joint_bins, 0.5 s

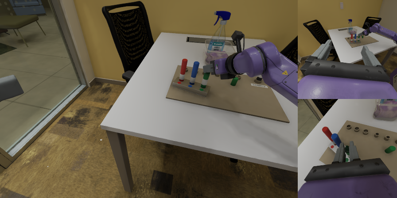R joints 144 88 60 115 54 71 12, 564 -411 844, 84 -1 -55, -1 -100 0, 17. L joints 121 87 109 134 111 43 -16, 378 138 1024, 57 -82 -8, -81 -55 -20, 94. Torso joints 400. Base. Camera 132 -25 1125, 73 -22 -65, -29 -96 0

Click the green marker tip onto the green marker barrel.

127 129 127 129 127 126 129 1 128 128 128 128 128 128 128 255 128 128 128 128
